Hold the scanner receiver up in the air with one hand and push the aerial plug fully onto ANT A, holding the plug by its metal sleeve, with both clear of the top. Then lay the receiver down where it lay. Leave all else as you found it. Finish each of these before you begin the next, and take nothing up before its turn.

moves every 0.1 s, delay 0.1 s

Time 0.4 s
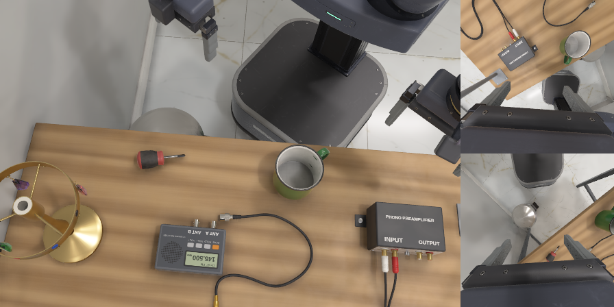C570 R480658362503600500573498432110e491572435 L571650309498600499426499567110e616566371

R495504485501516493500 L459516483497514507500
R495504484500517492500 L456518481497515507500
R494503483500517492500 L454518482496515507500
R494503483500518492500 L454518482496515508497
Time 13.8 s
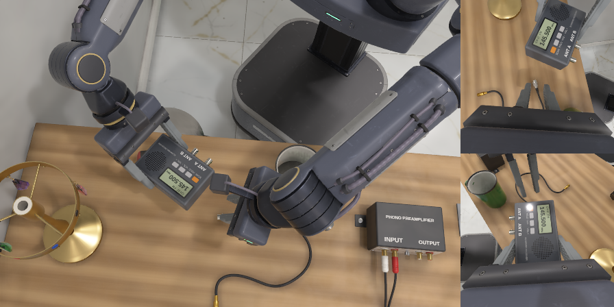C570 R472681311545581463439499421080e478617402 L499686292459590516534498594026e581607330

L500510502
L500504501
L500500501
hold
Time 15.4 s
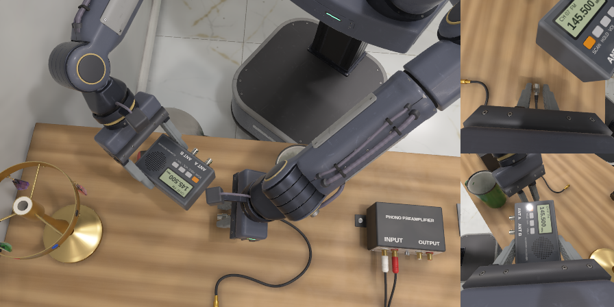C570 R472681311545581463439499421080e478617402 L496700293456590504505499600023e578608330

L500502501
hold
L501499501500500500477
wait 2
L500499501
hold
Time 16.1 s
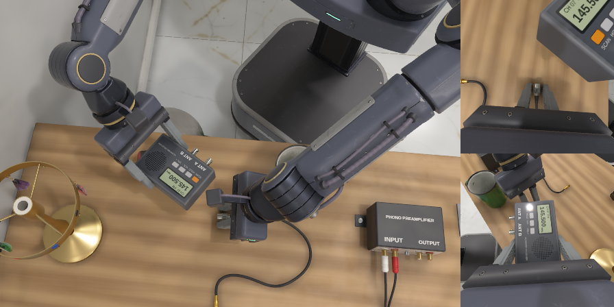C570 R472681311545581463439499421080e478617402 L496702293456590504505498600023e578609330

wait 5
L500500501
hold
hold
R501497501500504500500 L500490501
R501496500500509500500 L500479501
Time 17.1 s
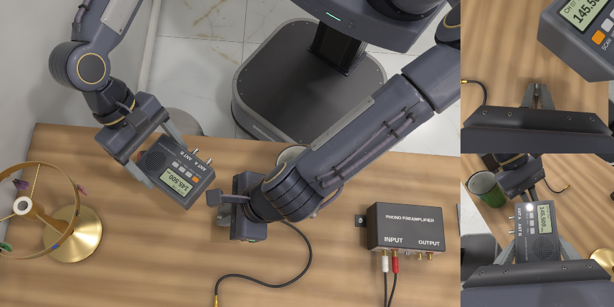C570 R472681311545581463439499421080e478617402 L496702293456590504505498600013e578610330

R501494498499513500500 L500465502499499500500
R500494498499516500500 L501458504499497500500
R500493498500518499500 L501455507500493498500
R499492498500519499500 L501456509500490497500
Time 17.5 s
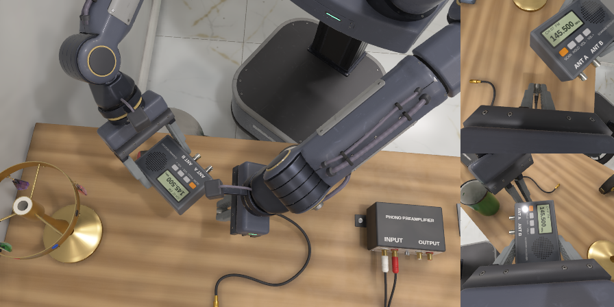C570 R472680310538581456426498433080e479609405 L496689293456590502503499600013e580602333

R499492498499519500500 L496465508499490497500
R499493498499519500500 L492476505499492498500
R500494497500519499500 L488487503500495499500
R500494498500519499500 L488496501
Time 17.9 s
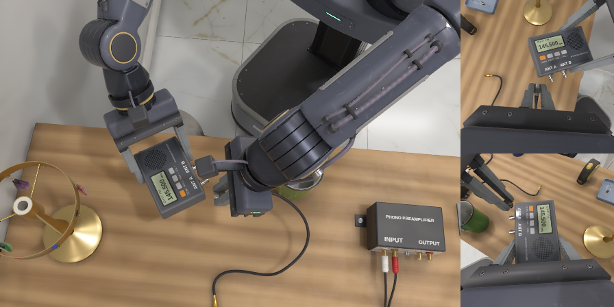C570 R472678308524581446410499457080e484600408 L494674296459591496489500599013e578592341

R500493498499517500500 L493500500
R500494499499515500500
R500495500500511500500
R500496500500507500500
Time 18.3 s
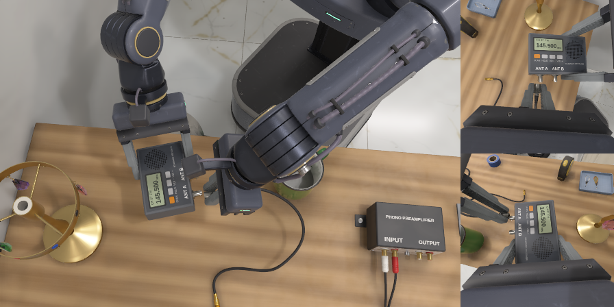C570 R471676307511581442402500481080e490594408 L491674296460591495488500599013e576593341

L500499501
hold
R500499501499500500500
hold
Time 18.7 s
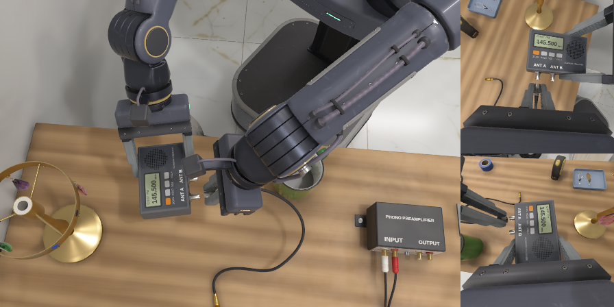C570 R471675307507581441401500488080e493593407 L491674296459591495488500599013e576593341

hold
hold
hold
hold
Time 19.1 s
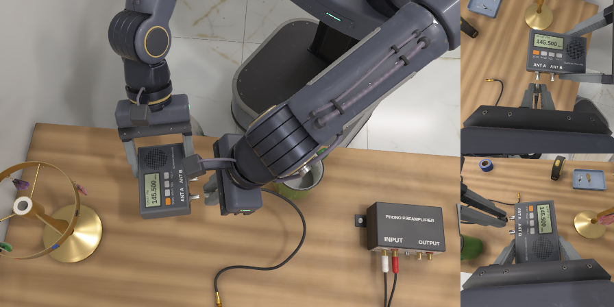C570 R471675307507580441401500488080e493593407 L491674296459591495488500599013e576593341

hold
hold
hold
L500497501500500499500
L499496500
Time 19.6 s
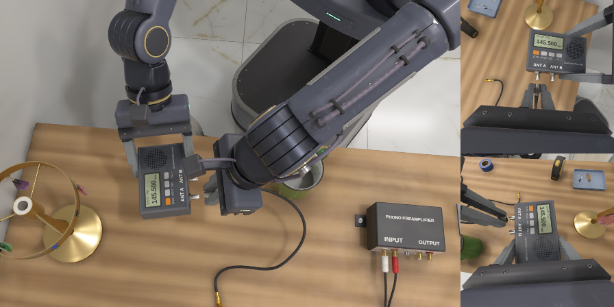C570 R471675306507580441401500488080e493593407 L491674296459591495488500599013e576593341

L498497500500500499500
L498499501
L497499501
L497499501
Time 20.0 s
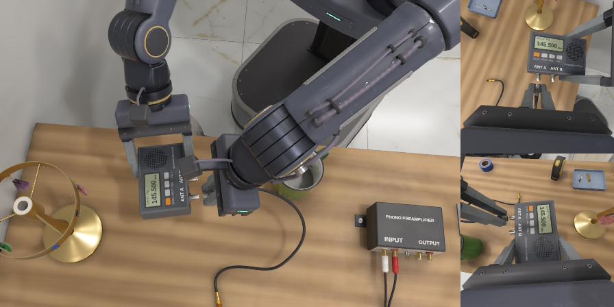C570 R471675306507580441401500488080e493593407 L490673295461592495488500599013e574593341

L497499501
L496499500
L495499500
L495499500
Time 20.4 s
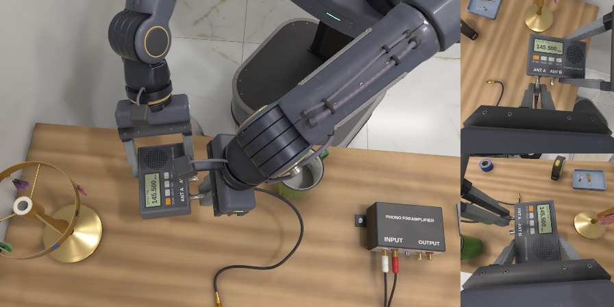C570 R471675307507580441401500488080e493593407 L489673295461592496488500599013e573594341

L495499501499501501500
L495499501
L495499501500501502500
L494499501
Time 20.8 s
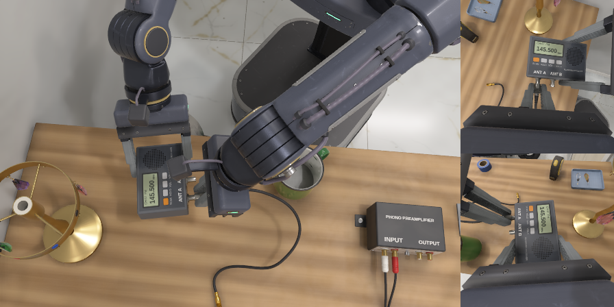C570 R470675307506581441401499489080e493593407 L487673295460592495488500599013e572595341

L494499501500501502500
L493498501
L493498501499501502500
L493498501
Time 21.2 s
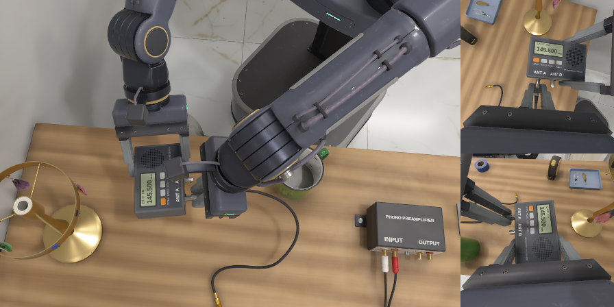C570 R470675307504581441400499491080e493593407 L486673295460591496490499599013e571596340

hold
L495498501
hold
hold
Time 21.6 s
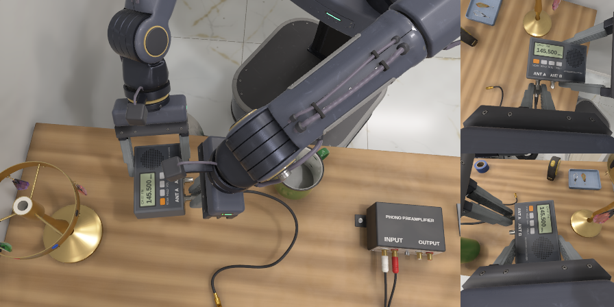C570 R470675307504580441400499491080e493593407 L485673295460591496490500600013e571597340

hold
L500499502500499501500
L504499503500498500500
L505498503500498499500
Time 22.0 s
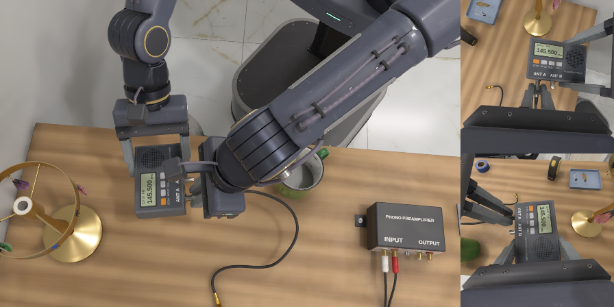C570 R470675307505580441401499490080e493593407 L486673295460591496489500599013e571596340

L504498502500499499510
L502499502500500500506
hold
hold
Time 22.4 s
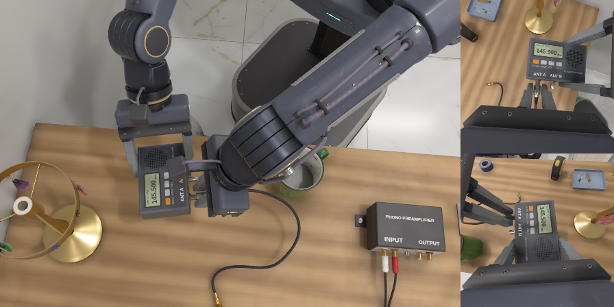C570 R471675307507581441401500488080e493593407 L487673295461592495488500599023e572595341

hold
hold
L501499501
L502501501499500503500
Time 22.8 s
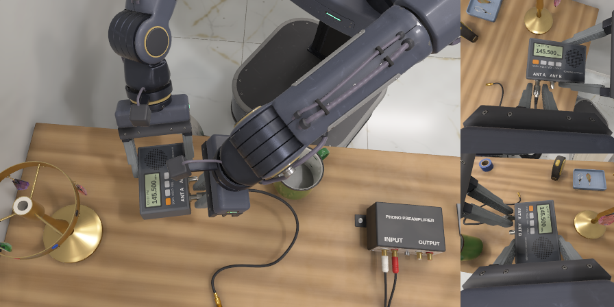C570 R471675307507581441401500488080e493593407 L487673295461592495488500599019e572595341

L503502501499500506500
L504504501499500509500
L504504502499500510500
L503503502499500508500
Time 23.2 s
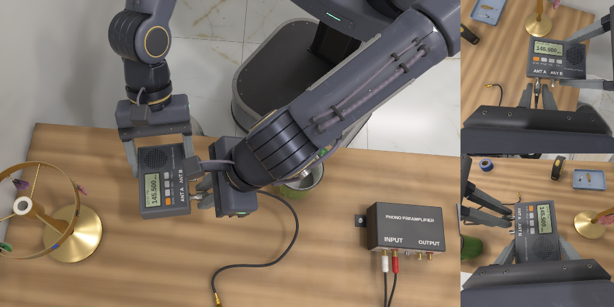C570 R471675307507581441401500488080e493593407 L488675295452588494488500599019e576594340

L502501502499500506500
hold
L501499501
hold
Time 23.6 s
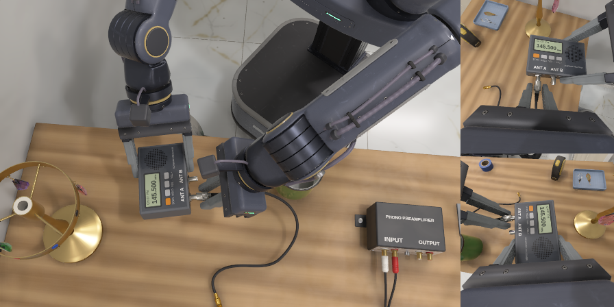C570 R471675306507581441401500488080e493593407 L489675295446584493488500599019e581594338

L500499501500500500481
L500500501
hold
hold
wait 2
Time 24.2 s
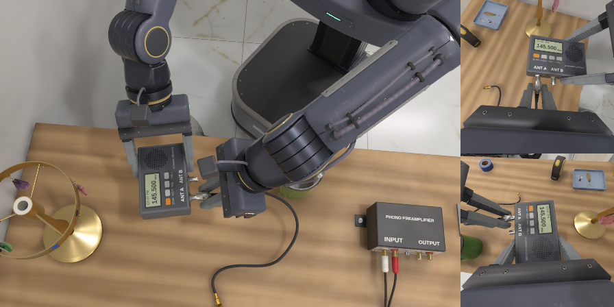C570 R471675306507581441401500488080e493593407 L489676295446584494488500599014e581594338

hold
hold
L498499502505501500500
L495498502510501500500
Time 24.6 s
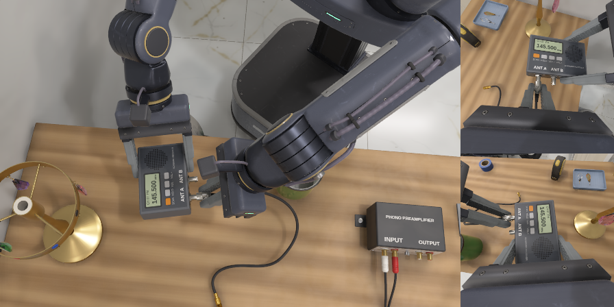C570 R471675307507581441401499488080e493593407 L489676295446584494488499599013e581594338

L493499501514502501500
L492499502515502502500
L492499501506501502500
L491499500494500501500
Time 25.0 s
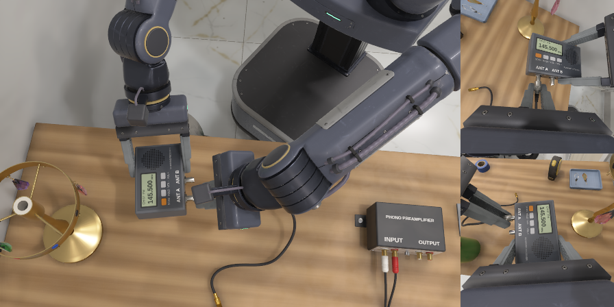C570 R470675306505581441400499490080e493593407 L487676295445583512491479597014e579602333

L491498500485500500500
L492498500482500500500
L494498499481499500500
L495498499481499500500
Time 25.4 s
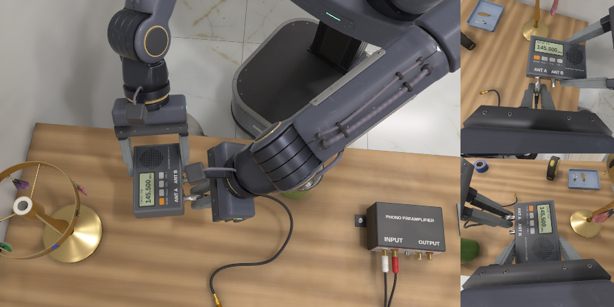C570 R469675307504580441400498491080e493593407 L485676295447584495490500600014e578597336

L495498500484500500500
L495498500489500500500
L495498501497501501500
L496498502505501502500
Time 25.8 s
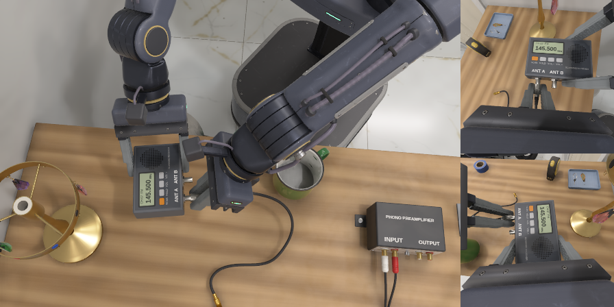C570 R469675307504580441400498491080e493593407 L485676294448583479489518598013e575591343

L496498502512501502500
L495498503516501503500
L495498503518501503500
L495498504518500503500
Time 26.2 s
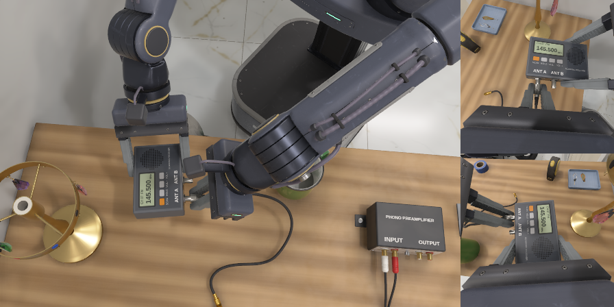C570 R469675307504580441400498491080e493593407 L485676294447584496491499600014e577596338

L495498504519500503500
L495498503516500503500
L495498502503500502500
L495498501489499500500
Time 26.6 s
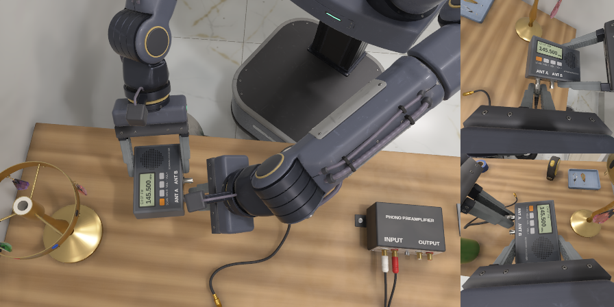C570 R469675306504580441400498491080e494593407 L484676295445582516492475597013e577605332

L496498501482499499500
L496498500481500499500
L496498499480500500500
L496498499480499500500
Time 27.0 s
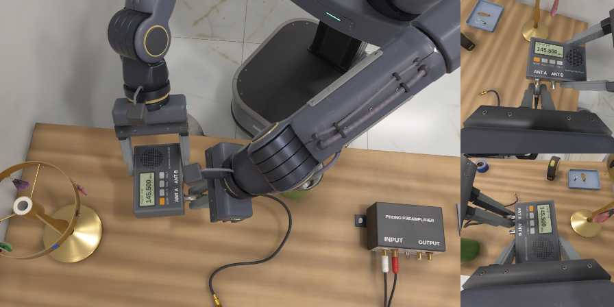C570 R469675307504580441400498491080e493593407 L484676295447585495491500600013e577598336

L496498500484499500500
L495497500489500500500
L495498501497501501500
L495498502505501502500
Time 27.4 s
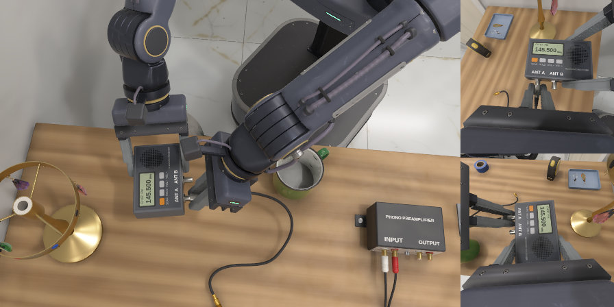C570 R469675307504580441400498491080e493593407 L484676294448583479490519598013e575591343

L496498502512501503500
L495498503516501503500
L495498503518501503500
L495498504519500503500
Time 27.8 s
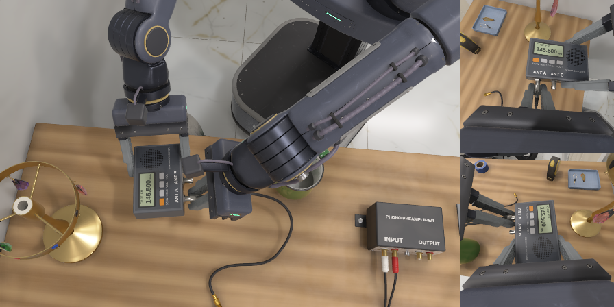C570 R469675306504580441400498491080e493593407 L484676294447584495491500600013e577596338

L495498504518500503500
L495498503516500503500
L495498502503500502500
L495498501489499500500
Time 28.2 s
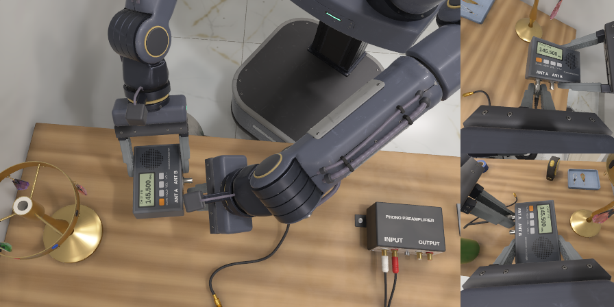C570 R469675306504580441400498492080e494593407 L484676295445582516492475597013e577606332

L495497501482499499500
L496498500480500499500
R509499501 L496499499480500500500
L496498499481499500500
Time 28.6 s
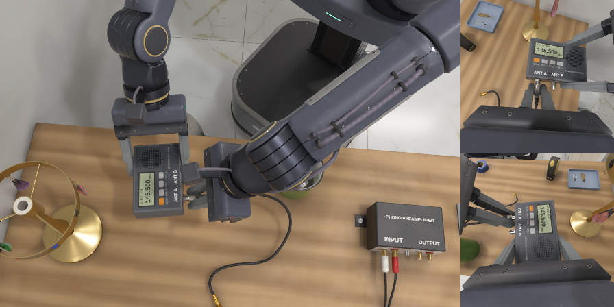C570 R469675307504580441400498491080e493593407 L484676294447585495491501600013e577598336

L495498500485499500500
L495497500489500500500
L495498501497501501500
L495498501505501502500
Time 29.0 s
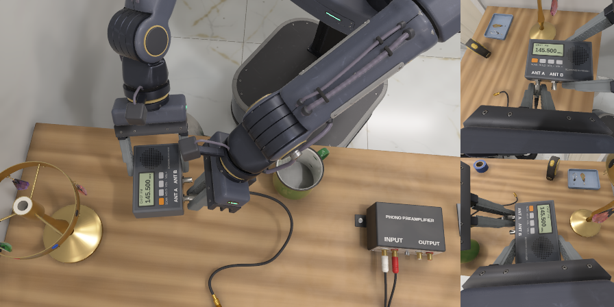C570 R469675307504580441400498491080e493593407 L484676294449583479490519598013e574591343

L495498502512501503500
L495498503515500503500
L495498503511500502500
hold
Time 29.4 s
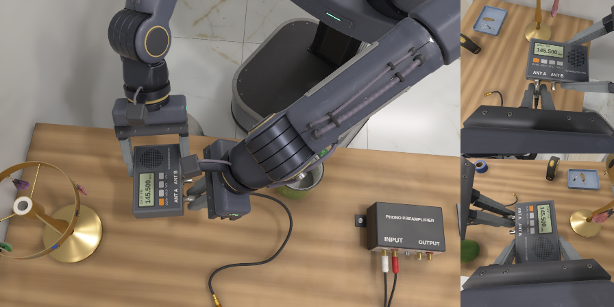C570 R469675306504580441400498492080e494593407 L484676294447584494490501600013e576596338

hold
hold
L494498501
L493498501499500502500
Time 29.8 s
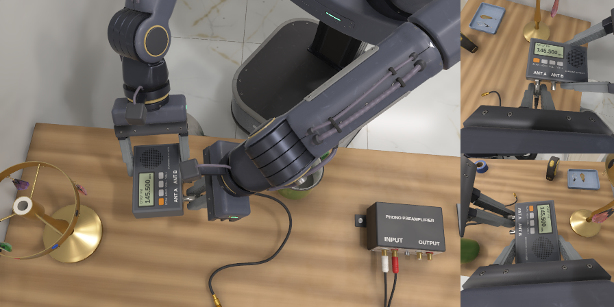C570 R469675307504580441400498492080e493593407 L484676294447585495490500600013e576597337

L493498501
L493498501500501502500
L493498501500501502500
hold
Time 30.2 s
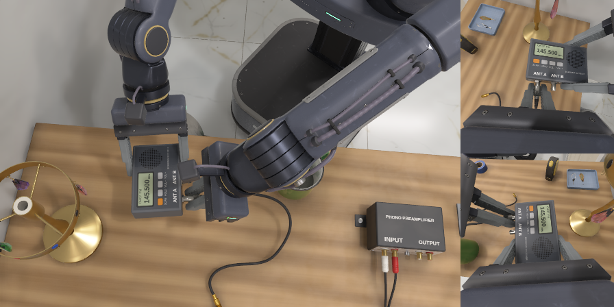C570 R469675307503580440400498492080e494593407 L483676294446584496491499600014e576598337

hold
hold
L501498502499498500500
L506497503499497498500
L507497503
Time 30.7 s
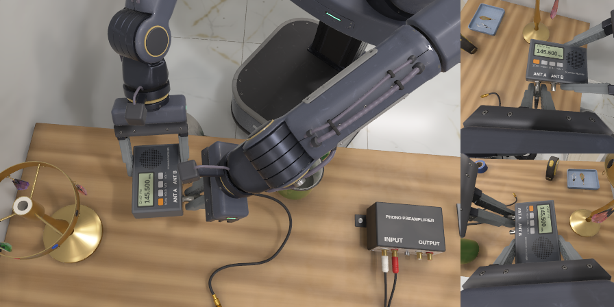C570 R469675307504580441400498491080e494593407 L483676294447585495490500600013e576597337

L505498503500499499510
L503499502500499500506
hold
L501498502500500500500
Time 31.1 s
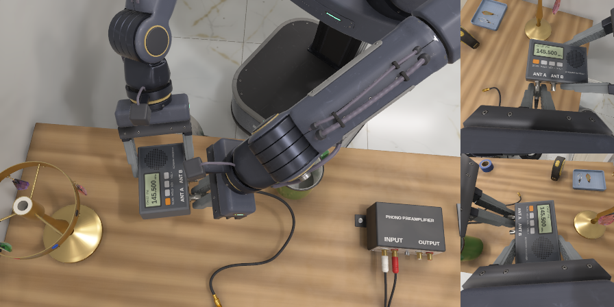C570 R471675307507580441401500488080e493593407 L486676295449586494488500599013e577595338

hold
hold
hold
L504501501500500501500
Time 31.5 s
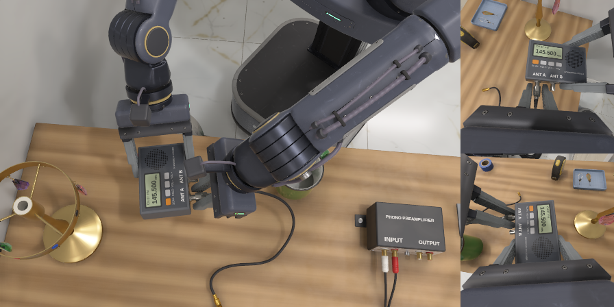C570 R471675307507581441401500488080e493593407 L486675295449586494488500599019e577595338

L508502501499500502500
L508502501499500502500
L506501502
L503500502500501501500
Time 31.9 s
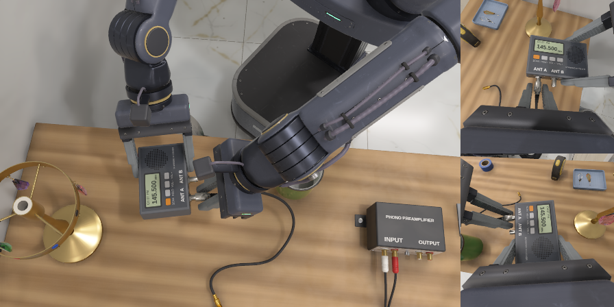C570 R471675307507581441401500488080e493593407 L488676295447584493488500599019e580594338

hold
L501500501
L501500501500500500481
hold
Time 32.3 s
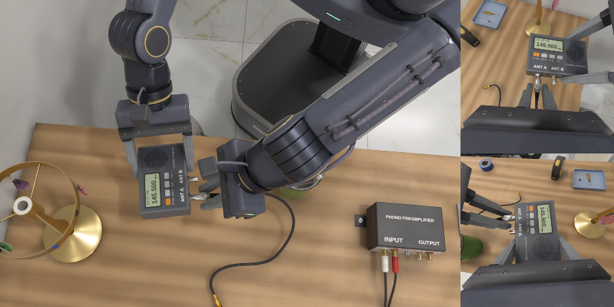C570 R471675307507581441401500488080e493593407 L489677295446584494489500599019e581594337

hold
hold
hold
hold
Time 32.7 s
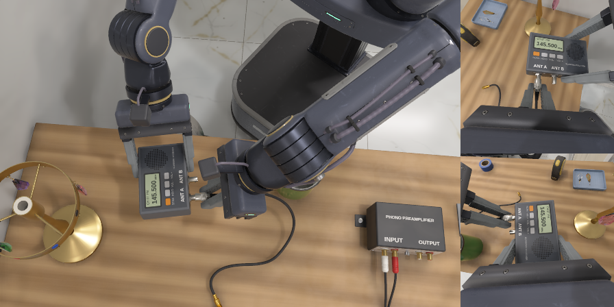C570 R471675307507581441401500488080e493593407 L489677295446584494489500599014e581595337

hold
hold
hold
L498499501500501499500
L495499501500501498500
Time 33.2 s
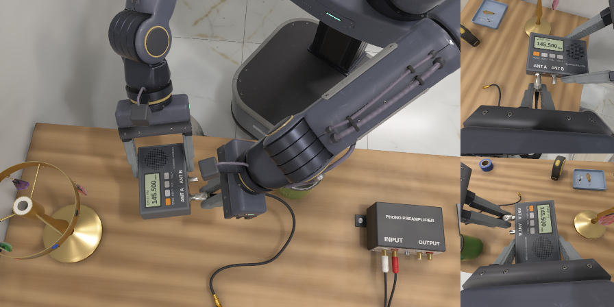C570 R471675307507581441401500488080e493593407 L489677295446584494489500599013e581595337

L493499501500502499500
L492499501499502501500
L492498501499502502500
L491498501500502502500
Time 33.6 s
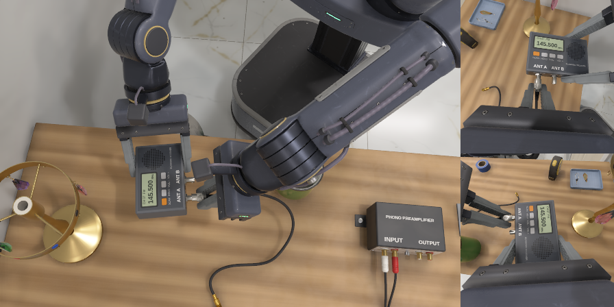C570 R470675307505580441401499490080e493593407 L487677295447585495491500600013e579596337

L491498501500502502500
L491499501
L491498501499501502500
L491498502500502503500
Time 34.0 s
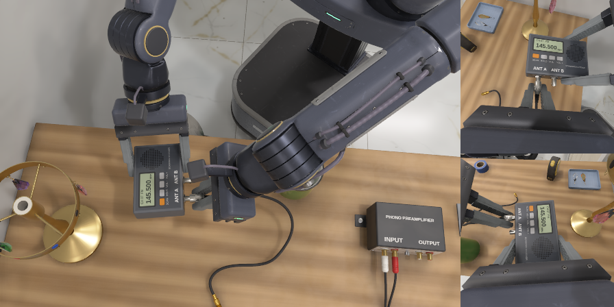C570 R469675307504580441400498491080e493593407 L485677294446584496493500600014e578597336

hold
hold
L496498501499500501500
hold
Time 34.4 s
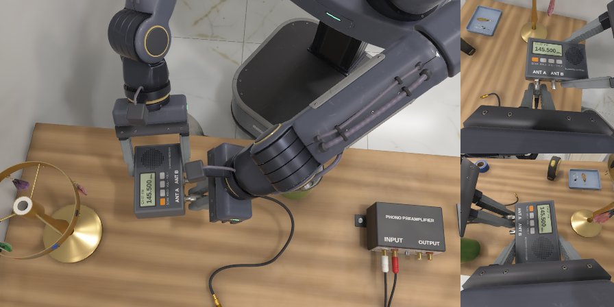C570 R470675307504580441400499491080e493593407 L484677294445583497495500600013e578599335

hold
L496498503500495500500
L496499503500491499500
L496498502
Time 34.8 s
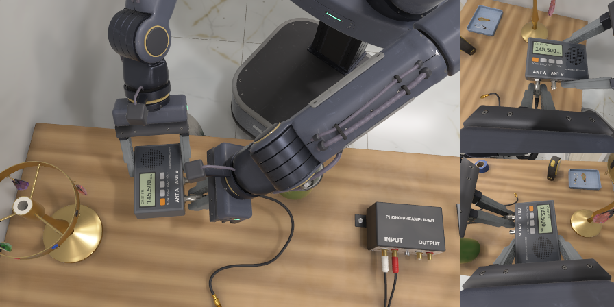C570 R470675307504580441400499491080e493593407 L484677294445584495492500600013e578598336

L496498501
L496498500500506500500
L496498501500511500500
L496499502500508501500
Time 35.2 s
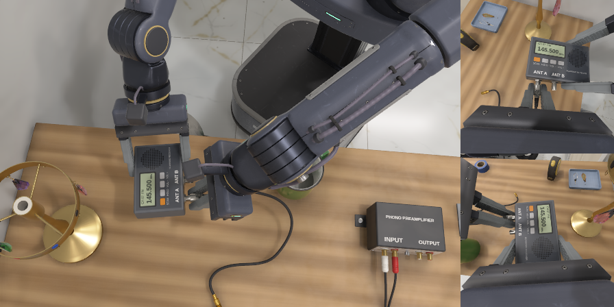C570 R470675307504580441400499491080e493593407 L484677294447584494490500600013e577597337

L495499504
L495498504499495501500
L495498503499489501500
L495498502500491502500
